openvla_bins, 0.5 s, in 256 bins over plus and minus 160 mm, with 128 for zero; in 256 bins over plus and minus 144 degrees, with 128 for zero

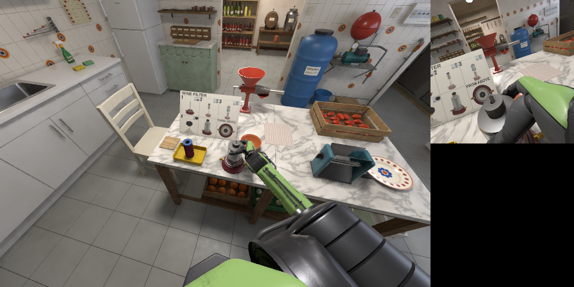R 115 24 802, -59 8 80, 64 -56 53, 84, tips 15 -2 125, 24 99 126, 6 96 125, -10 43 55. Base. Camera 1566, 0 -68 -74

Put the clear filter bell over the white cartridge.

155 125 94 128 129 129 241 128 128 127 128 131 127 128 129 128 128 126 137 128 128 128
